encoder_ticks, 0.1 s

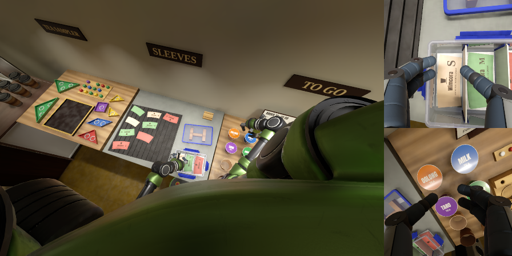R joints 54 -16 128 41 -101 98, 311 -420 216, 8 -12 -99, -79 -61 1, 30, tips 0 -24 146, 12 23 147, -12 23 147. L joints -39 -32 110 37 -51 71, 287 28 67, 51 -14 -85, -46 -88 -13, 37, tips 0 28 145, 12 -27 146, -12 -27 146. Torso joints 831. Base. Camera 89 -14 954, 40 -9 -91, -23 -97 0
2662,1868,3506,2510,894,3160,30,0,-24,146,12,23,147,-12,23,147,1609,1685,3298,2469,1472,2857,37,0,28,145,12,-27,146,-12,-27,146,831,0,0,2048

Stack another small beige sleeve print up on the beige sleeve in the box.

2662,1868,3507,2510,894,3160,30,0,-25,145,12,23,147,-12,23,147,1609,1685,3299,2469,1472,2857,40,0,28,145,12,-28,146,-12,-28,146,831,0,0,2048
